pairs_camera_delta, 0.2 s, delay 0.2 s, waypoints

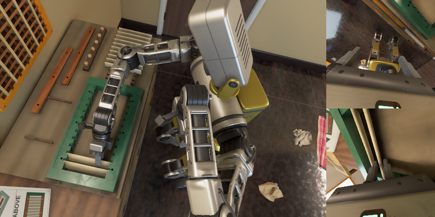R -259 209 873, -21 86 47, 9 -46 88, 18. L 53 65 725, -12 45 89, -20 -88 42, 110. Base. Camera 950, 12 -45 -89

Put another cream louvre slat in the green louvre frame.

R: position x=+15 y=-71 z=-7 rotation rx=+0.2 ry=-0.1 rz=+0.2 | L: position x=+0 y=+0 z=+0 | base forward=+0 left=+0 turn_left=+0.0
